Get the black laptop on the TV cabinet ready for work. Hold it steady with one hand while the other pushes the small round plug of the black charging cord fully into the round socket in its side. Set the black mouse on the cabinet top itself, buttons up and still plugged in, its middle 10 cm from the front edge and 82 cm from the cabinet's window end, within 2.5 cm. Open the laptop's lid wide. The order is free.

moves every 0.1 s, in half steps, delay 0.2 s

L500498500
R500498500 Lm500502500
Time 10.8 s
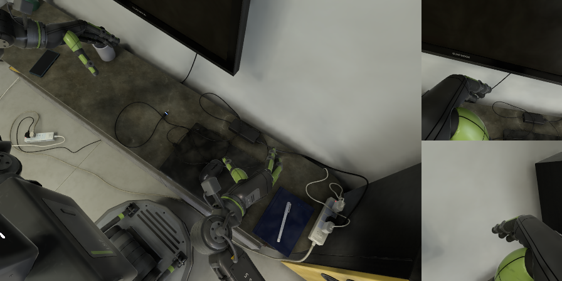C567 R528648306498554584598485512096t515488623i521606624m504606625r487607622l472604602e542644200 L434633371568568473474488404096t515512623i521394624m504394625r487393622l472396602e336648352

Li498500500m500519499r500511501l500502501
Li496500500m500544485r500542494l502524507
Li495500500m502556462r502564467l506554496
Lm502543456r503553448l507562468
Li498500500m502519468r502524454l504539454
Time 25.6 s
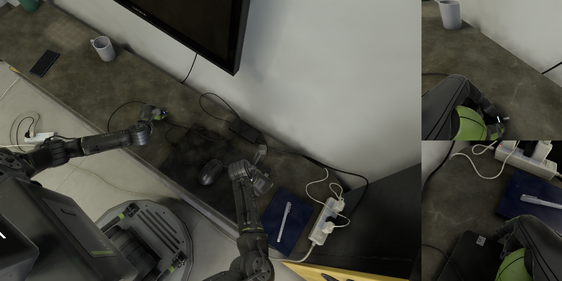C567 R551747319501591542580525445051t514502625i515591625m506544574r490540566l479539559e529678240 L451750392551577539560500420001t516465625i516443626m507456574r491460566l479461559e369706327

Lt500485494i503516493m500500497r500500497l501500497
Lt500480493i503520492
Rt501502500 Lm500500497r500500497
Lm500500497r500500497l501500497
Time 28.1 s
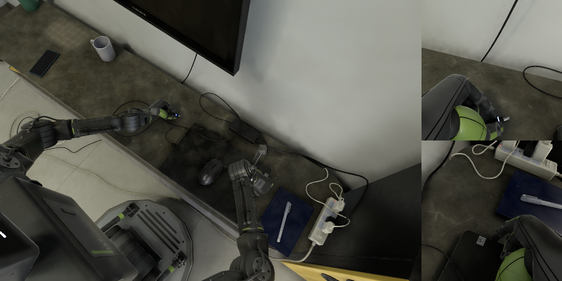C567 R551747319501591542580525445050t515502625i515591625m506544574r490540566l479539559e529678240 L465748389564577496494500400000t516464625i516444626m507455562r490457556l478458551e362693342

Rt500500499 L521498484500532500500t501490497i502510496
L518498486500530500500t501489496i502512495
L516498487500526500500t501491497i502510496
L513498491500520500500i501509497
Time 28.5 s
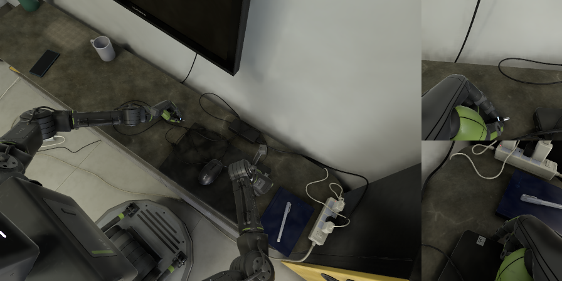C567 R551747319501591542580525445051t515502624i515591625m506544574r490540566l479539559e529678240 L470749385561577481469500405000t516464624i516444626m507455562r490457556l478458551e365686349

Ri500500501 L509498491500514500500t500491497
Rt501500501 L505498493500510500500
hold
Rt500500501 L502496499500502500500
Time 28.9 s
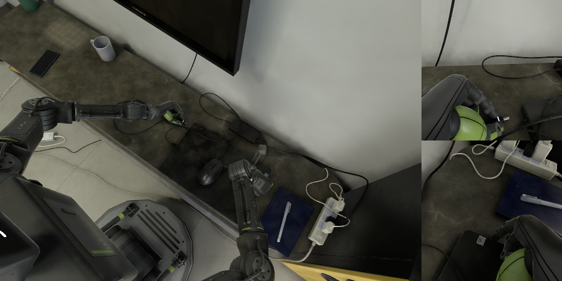C567 R551747319501591541580524445051t516502624i515591625m506544574r490540566l479539559e529678240 L472749383558577473457500410000t516464624i516444626m507455562r490457556l478458551e367682353

hold
Rt499501500
hold
Ri500501499 L501498497t501491497i502510496
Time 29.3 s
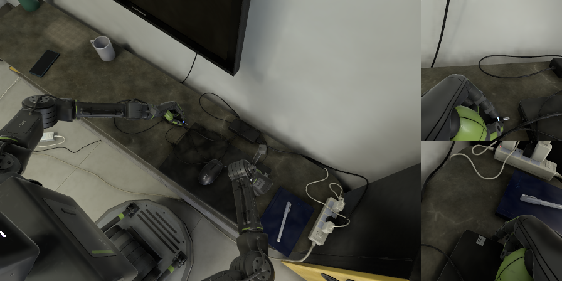C567 R551747319501591541580524445051t516502625i515591626m506544574r490540566l479539559e529678240 L472749383557577471455500411000t516464624i516444626m507455562r490457556l478458551e368681354

Rt499501500 L503498494500496500500t501490497i502511496
R498498501t498501500 L505500488500492500500
R496498502499500498500 L509500482500488500500t501489497
R496498502498500496500 L509500484500486500500
R497498499 L507500487500488500500t500489497
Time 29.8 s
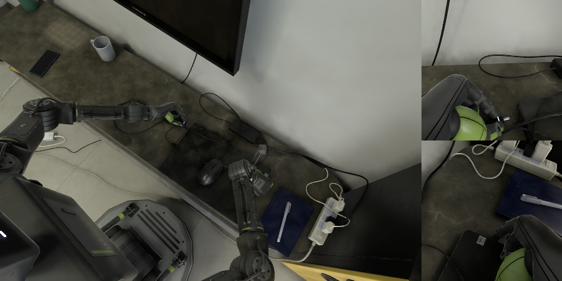C567 R551747320501591541580524445051t515502624i515592625m506544574r490540566l479539559e529678240 L474749381558577474460500408000t516464624i516444625m507455562r490457556l478458551e367685351

R497498499499500498500 L506498490502490499500
hold
hold
hold
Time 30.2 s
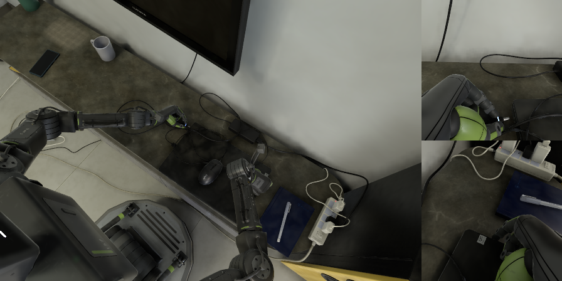C567 R551747320502591541580522445050t515502624i515592625m506544574r490540566l479539559e529678241 L475749379560577479466500406000t516464624i516444625m507455562r490457556l478458551e367690346

R499500498 L503498496t500488496i502513496
R497502499 L504498495t501485494i503516494e506494506
L506498494e506494506
L504496495t501484494i503517493e504500503
Le502502499
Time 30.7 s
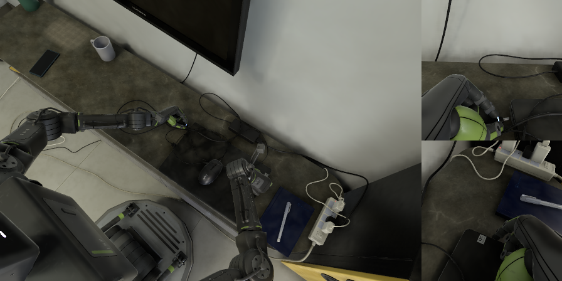C567 R550747320502591541580523445050t515503624i515592625m506544574r490540566l479539559e529678241 L476749378560577479466501406000t516464624i517444626m507455562r490457556l478458551e368690347

L503498496
Rt499500499 L502498495
L499498494
L499498494t502481493i501520491
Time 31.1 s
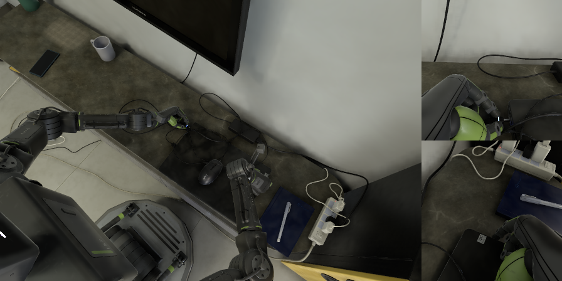C567 R550747320502591541580523445051t515503624i515592625m506544574r490540566l479539559e529678241 L476749378560577479466501406000t515463624i519444626m507455562r490457556l478458551e368690347

L499498494t503478491i502523489
Ri500499501 L499498494t503480492i502521490r499499499
Rt498500501 L497498495t503485495i502516494
L498498496500504500500
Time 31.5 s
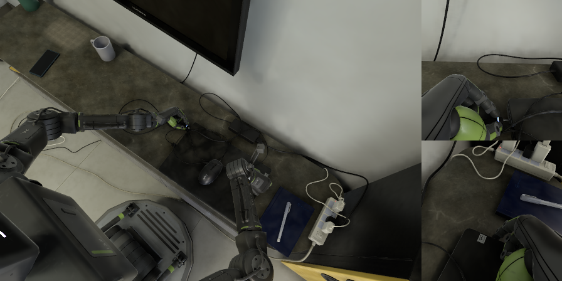C567 R550747320502591541580523445051t515502624i515592625m506544574r490540566l479539559e528678241 L476749377560577479466501406000t514463624i516445626m507455562r490457556l478458551e368690346

L502498499500508500500
Ri500499500 L503498501500512500500
L504498500500516500500
L507498501500518500500i502517493
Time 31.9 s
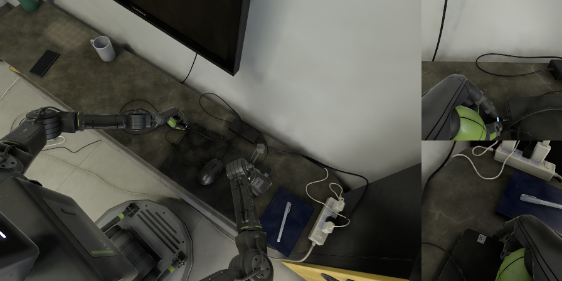C567 R550747320502591541580523445051t515502624i515592626m506544574r490540566l479539559e528678241 L476749377559577477463500407000t514463624i517444626m507455562r489457556l478458551e368688348

L507498501500518500500t502483494i502519492
L507498501500516500500t503480492i503522490
Rt499501500i500498500 L507498501500514500500t504476491i505524489
L505498502t505473488i506527486
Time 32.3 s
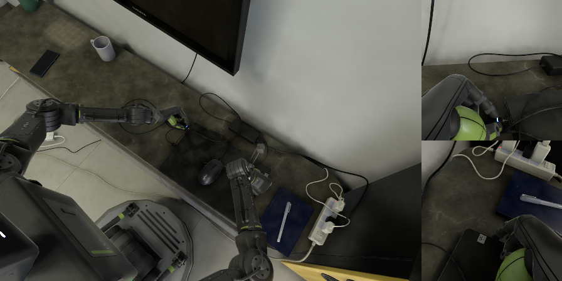C567 R550747320502591541580523445051t515502625i515592626m506544574r490540566l479539559e529678241 L476749377556577469451501413000t513463624i516444626m507455562r489457556l478458551e371681354

Lt506470487i506530484
Lt507468484i507533481
Li507532482
L501498497t507468485
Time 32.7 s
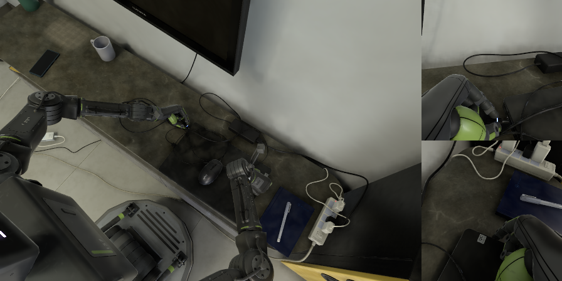C567 R550747320502591541580523445051t515502624i515591626m506544574r490540566l479539559e529678241 L477749378554577467447500415000t512463624i516445625m507455562r489457556l478458551e372679356

L497498499500498500500t506470486i506531483
Rt499502500 L492498502500496500500
L491498505500488500500t506473489i505527487
L493498504500480500500t505481494i503519492
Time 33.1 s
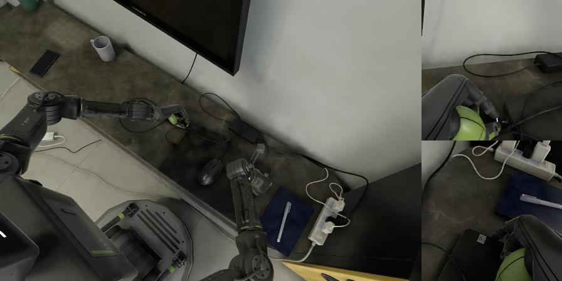C567 R550747320502591541580523445051t515502624i515591626m506544574r490540566l479539559e529678241 L477749378555577467448500414000t512463624i517445626m507455562r489457556l478458551e371680355

L496500502500480500500t505487496i502514495
Ri499499499 L498498501500482500500t505486496
L498498501500488500500i502515494
Rt499503500
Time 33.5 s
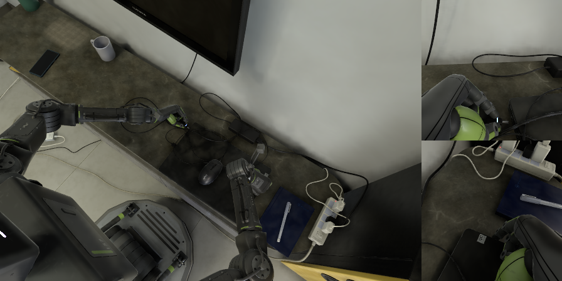C567 R550747320502591541580523445051t515502624i515591625m506544574r490540566l479539559e529678241 L476749379558577474459500409000t512463624i517444626m507455562r489457556l478458551e368687350

Ri500499500
hold
hold
Ri501498501
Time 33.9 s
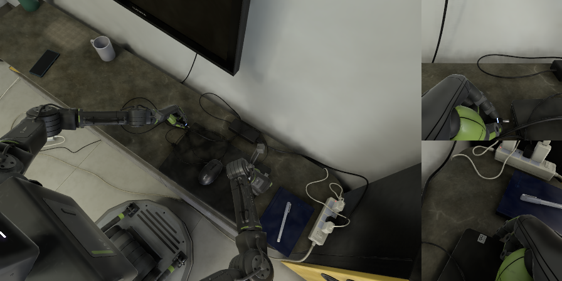C567 R550747320502591541580523445051t515502624i514592625m506544574r490540566l479539559e529678241 L475749379559577476463500407000t513464625i516445626m507455562r489457556l478458551e368688349

hold
L501498497
hold
R500500500
hold
Ri500497501
L501498497500494500500
L502498495500484500500
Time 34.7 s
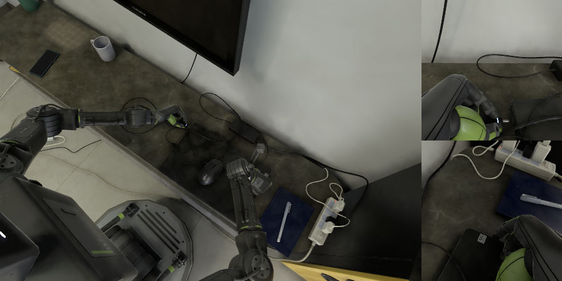C567 R550747320502591541580523445051t515502624i515592625m506544574r490540566l479539559e528678241 L476749379559577476463500407000t513464625i516445626m507455562r489457556l478458551e368688349

L503498492502478499500
Ri500497500 L501496493502478499500
L502496495500484500500
Rt500503500 L504498495
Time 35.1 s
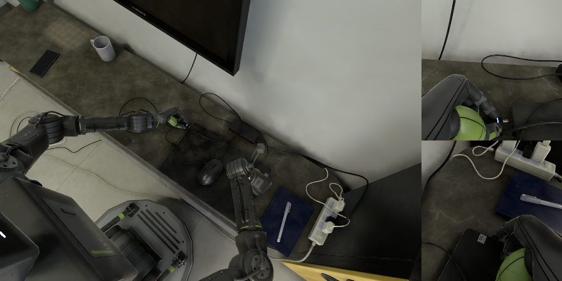C567 R550747320502591541580523445051t515502624i515591626m506544574r490540566l479539559e528678241 L476749378562577485476500403000t513464625i516445626m507455562r489457556l478458551e368695342

L505498497
L503498496
Rt501503500 L502498495
L501498493
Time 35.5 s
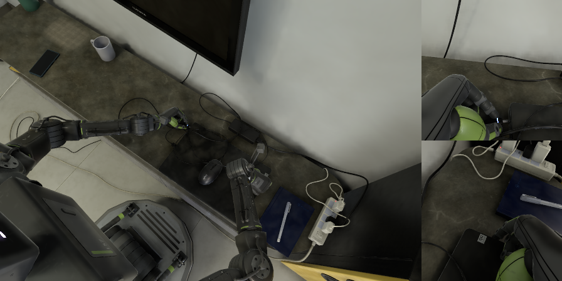C567 R550747320502591541580523445051t515502624i515591626m506544574r490540566l479539559e528678241 L477749378563577486479500402000t512464625i516445626m507455562r489457556l478458551e369696341

L501498493t504482494i503518493
Rt501503501 L501498493t505480493i504521492
L501498493t505477491i505523490
L498498492t505474489i505526488
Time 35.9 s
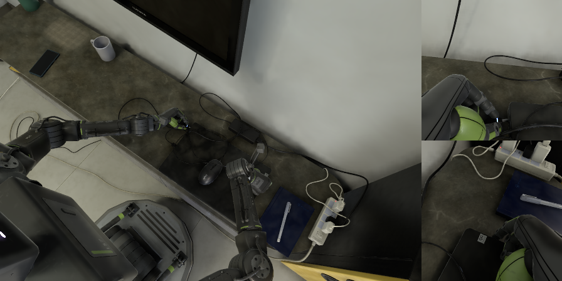C567 R550747320502591540580522445051t515502624i515591626m506544574r490540566l479539559e528678241 L477749377563577486479500402000t513463625i516444626m507455562r489457556l478458551e369696341

L501500493500502500500t506472488i506529486
Ri499497500 L502498495500506500500t506471487i506530485
L503498496500510500500
L505498497500514500500
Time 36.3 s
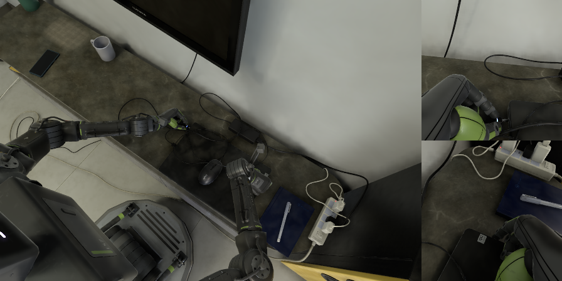C567 R550747320502591541580523445050t515502625i515591626m506544574r490540566l479539559e528678241 L476749377562577486477500403000t513463624i516445626m507455562r489457556l478458551e368696341

Rt501502500 L505500497500518500500
Ri500498500 L506500499500520500500
Rt502502500 L508498498499518498500
Ri501497500 L508498498499516498500
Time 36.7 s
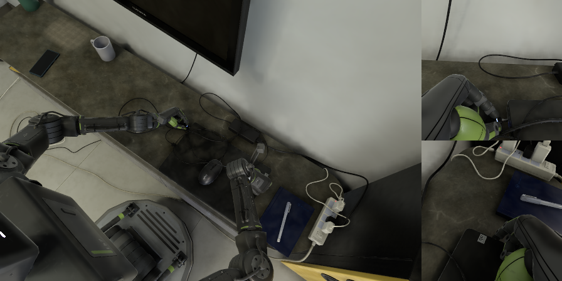C567 R550747320502591541581523445050t516502624i514591625m506544574r490540566l479539559e528678241 L477749378560577479466501406000t512462624i516444626m507455562r489457556l478458551e369691346

L507498496500512500500
hold
hold
hold
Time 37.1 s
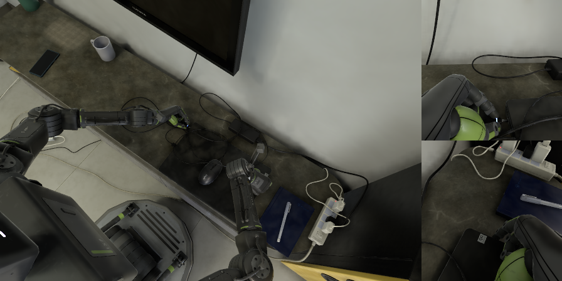C567 R550747320502591541580522445050t517502624i515591625m506544574r490540566l479539559e528678241 L477749378558577475460501409000t511462624i516445626m507455562r489457556l478458551e369688349

Rt500502500 L503498494499506498500
L502498495499510498500
L502496495498516501500
L502496495500518500500
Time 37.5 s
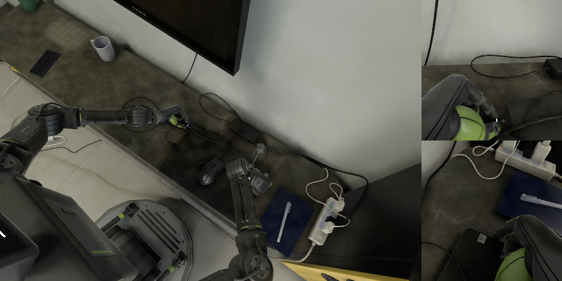C567 R550747320502591541580523445050t517502624i515591625m506544574r490540566l479539559e528678241 L477749378558577473456501410000t511462624i516445626m507455562r489457556l478458551e370686350

Rt499501501 L504496498500514500500
hold
R499500498 L505496497
L505498497
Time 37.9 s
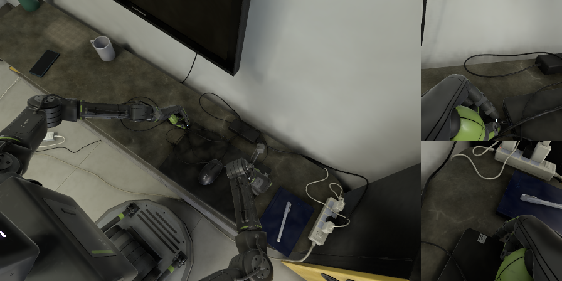C567 R550747320502591541580523445050t517502625i515591625m506544574r490540566l479539559e528678241 L477749378555577467449500414000t510462624i516445626m507455562r489457556l478458551e372681355

Rt499501500i500498501 L506498499
L504498500
L504498500
Rt499501499 L504498500
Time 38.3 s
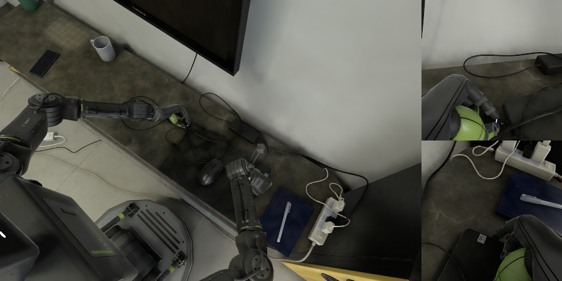C567 R550747320502591541580523445050t517503625i515591626m506544574r490540566l479539559e529678241 L478749378555577467448500414000t509462624i517446626m507455562r489457556l478458551e372680355

L504500498500498500500t510474490i505525488
L501500497500494500500t509479493i503519492m500500501r500500501l500500501
Rt499501500 L499500494500488500500t509485496i502513495m500501502r500501502
L499502494500482500500t509490498i501508497m500501503r500501503l501501503
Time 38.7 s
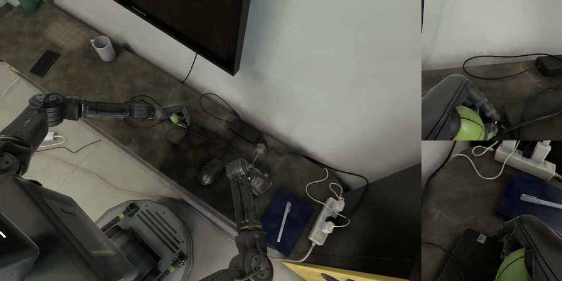C567 R550747320502591541580522445051t517502624i515591626m506544574r490540566l479539559e528678241 L478748378555577468450500413000t507461623i517449625m507455562r489457556l478458551e372681354

Ri500497500 L498502492502482499500t509492498i501507497m500501504r500501503l501501503
Rt498501500 L498500492502486499500m500500504r500501503l501501503
L498500492500490500500m500500504r500501503l501501503
L501500493500492500500
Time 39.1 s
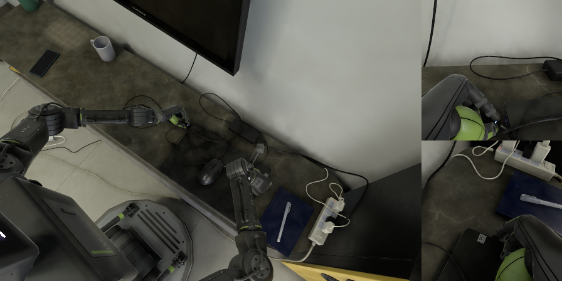C567 R550747320502591541580522445050t517502624i515591626m506544574r490540566l479539559e528678241 L478748378559577475460501408000t508461624i517448625m507456567r490458560l478459554e369689348

Rt498501500i500498500
hold
hold
L501500497500504500500
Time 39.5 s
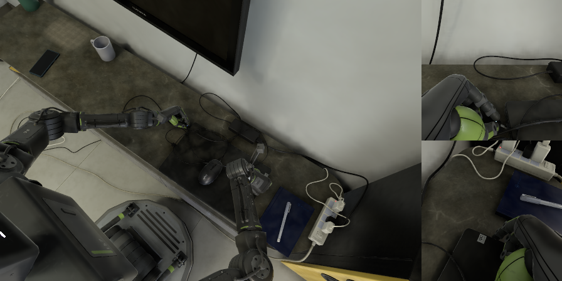C567 R550747320502591541580522445051t517502624i515591625m506544574r490540566l479539559e528678241 L478748378560577477464501407000t509461624i517448625m507456569r490459562l479460556e369690347

L499502498498508501500
L497502504498512501500
L495502507500516500500
L492502511500518500500l500500499
Rt497501501 L490502515500516500500m500500499r500500499
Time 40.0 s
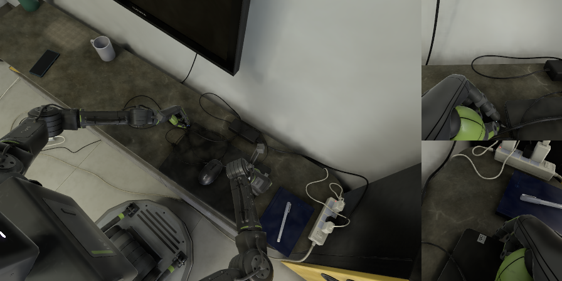C567 R550747320502591541580522445051t517502624i515591625m506544574r490540566l479539559e528678241 L477748378558577473457500410000t510461624i517448625m507456569r490459562l479460556e370686351

L490500515500510500500
L492500511501506502500
Ri499498500 L494500506501504502500r500500499
Li501507498m500500499
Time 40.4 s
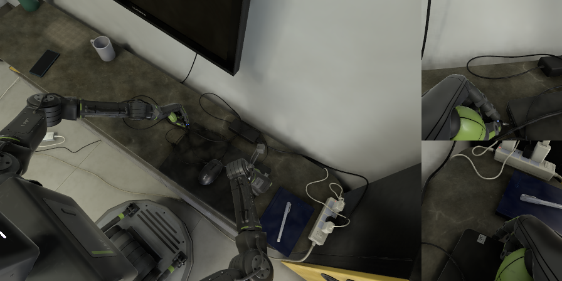C567 R550747320502591541580523445051t517502625i515591625m506544574r490540566l479539559e528678241 L476748380555576467448500414000t512462624i517448625m507456569r490459561l478460555e372679356

hold
Rt498501499
Lt502493498i500505498
Lt501498499i500501499
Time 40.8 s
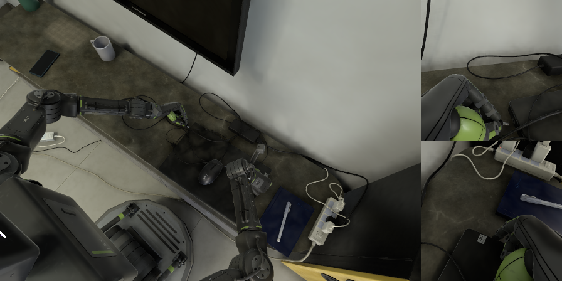C567 R550747320502591541580523445050t516502625i514591625m506544574r490540566l479539559e528678241 L476748381555577466447500415000t513462624i518449625m507456568r490459560l478460555e372678357

Ri501498500 Lt500501500i500498500
Lt500503500i500497500
Lt500505500i499495500
L498500501t501511500i498486500m500500503r500500502l500500502
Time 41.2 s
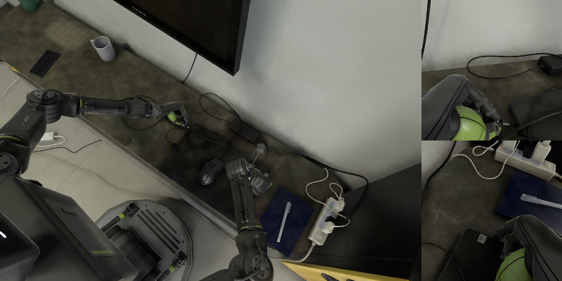C567 R550747320502591541580523445051t516502624i515591625m506544574r490540566l479539559e528678241 L476748381555577466447500415000t513463624i518448625m507456568r490459560l478460555e372678357

Lt502510500i497484500m500500505r500501503
Lt502505500i497486499m500500505r500502503l500500503
Lt501500500i499497500m500501503r500501503
Lt501498500i500502500m499500502
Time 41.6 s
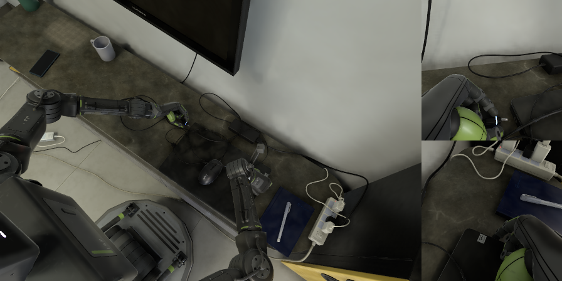C567 R550747320502591541580523445051t516502624i515591625m506544574r490540566l479539559e528678241 L475749381554577466447500415013t514473624i515434625m507456571r490459563l478460557e372678357

Rt497501500 Lr500500502l501500501
Li500503500r500500502
Ri499498501 Lm500500501l501500501
hold
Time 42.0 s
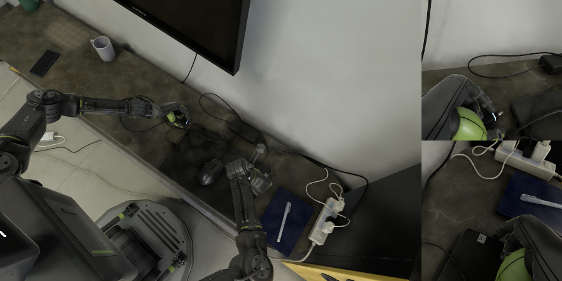C567 R550747320502591541580523445051t516502624i515591625m506544574r490540566l479539559e528678241 L476749381554577466447500415011t515472624i515434625m506456574r490460565l478460558e372678357

hold
L499500498
Ri500498500 L499502498l500501500
Rt498502501
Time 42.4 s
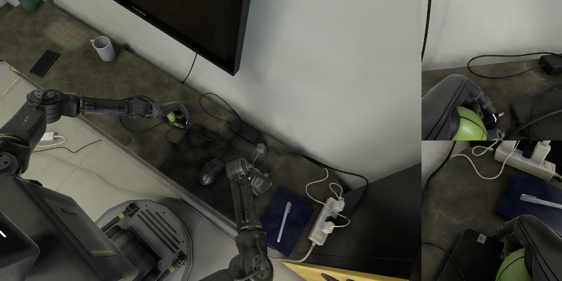C567 R550747320502591541580523445051t516502624i515591626m506544574r490540566l479539559e528678241 L476749381554577466447500415011t515472624i515435625m506457574r490460566l479460559e372678357

hold
hold
L499500503492492506500t500498500i500502500
Rt499502500i501498500 L497502506485486510500t501494499i501506499m500500498r500499498l500499499
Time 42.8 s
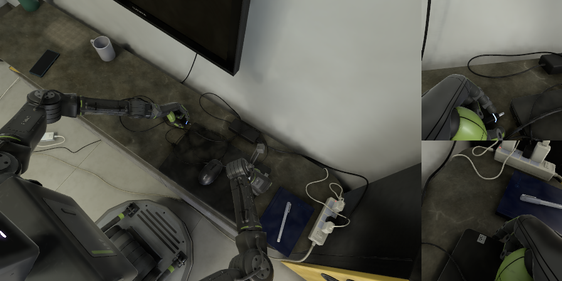C567 R550747320502591541580523445051t516502625i515591626m506544574r490540566l479539559e528678241 L476749381554577466447500415011t515472624i515435625m506457574r490460566l479461559e372678357

L497502504489490508500t501489497i502510497m500500497r500500497l501500497
Lt501489497i502510497m500500497r500500497l501499497
L499502498i501507498m500500497r500500497
L502502499t500499500i500502500m500500497r500500497l501500498
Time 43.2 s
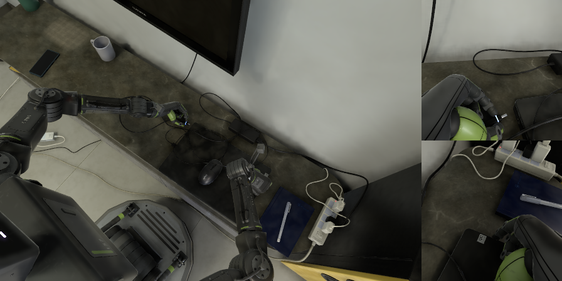C567 R550747320502591541580523445051t516502625i515591625m506544574r490540566l479539559e529678241 L475750382553577464454491412000t516464623i517442623m506457572r490460564l479461557e374677358

Lt499500500i499499500m500500497r500500497l500500498
Rt499501499i500498500 Lt499498500i499500501m500500497r500500497l500500498
Lt500497499m500500497r500500497l500500498
Lt500495499i500501500m500500497l500499498
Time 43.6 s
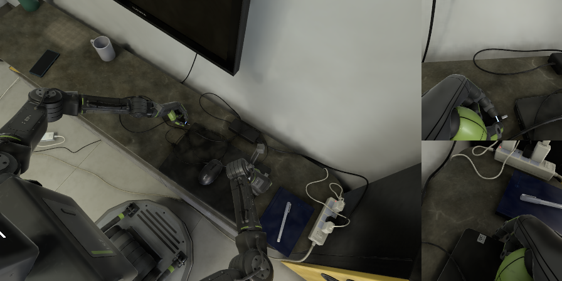C567 R550747320502591541580523445051t516502625i515591625m506544574r490540566l479539559e528678241 L475750382553577464454491412001t516465623i516443623m506456568r490460561l479460554e374677358

Lt500493498i500502499r500499498
Lt501488496i501507497m500499498
Ri499498500 L498502496t501486496i501510497l500499499
Rt499502501 Li502510497m500499498r500499499
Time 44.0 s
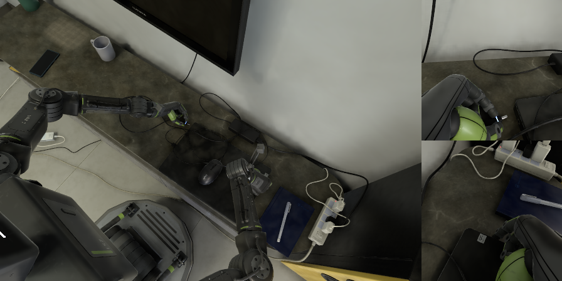C567 R550747320502591541580523445051t516502624i515591625m506544574r490540566l479539559e528678241 L475750382553577464454491412000t516464623i516443623m506456565r490460558l479459553e374677358

Li502511496l500499499
Lt501487496i502512496r500499499
Ri500498501 Lt501487495
hold
Lr499499499
hold
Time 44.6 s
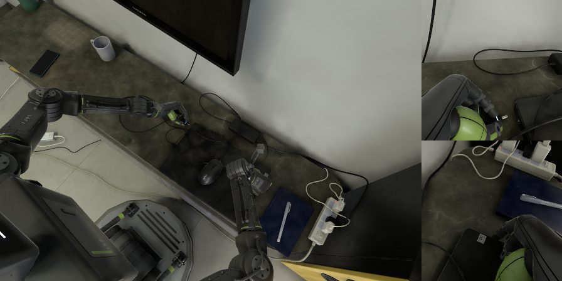C567 R550747320502591541580523445051t516502625i515591626m506544574r490540566l479539559e528678241 L475750382553577464454491412000t516463623i516443624m506455563r490458557l478458551e374677358

L501502493500498500500
Ri500498500 L502500487500494500500
L503498480500492500500
L505494479501492502500
L503492485500494500500
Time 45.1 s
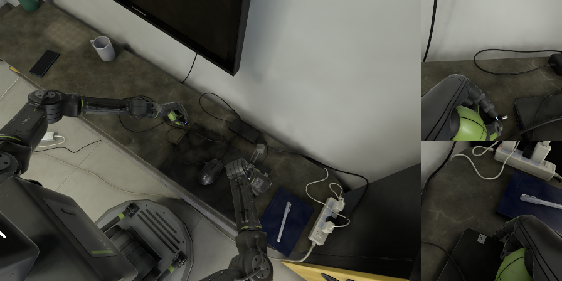C567 R550747320502591541580523445051t516502625i515591626m506544574r490540566l479539559e528678241 L475750380554577466457491410000t515463623i516443624m506455563r490458556l478458551e372680355

L504492491500494500500t502487496i502514495r500499499
L503494494
L505496493
L503498496t502486495
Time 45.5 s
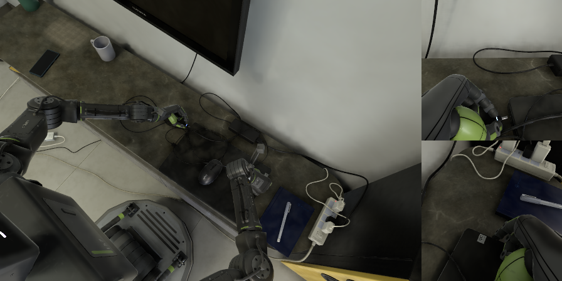C567 R550747320502591541580523445051t516502625i515591626m506544574r490540566l479539559e528678241 L476749378555577469461491409000t515463623i516443625m506455563r490457556l478458551e371683353

L502498495
hold
Ri500498499 L501498493
hold
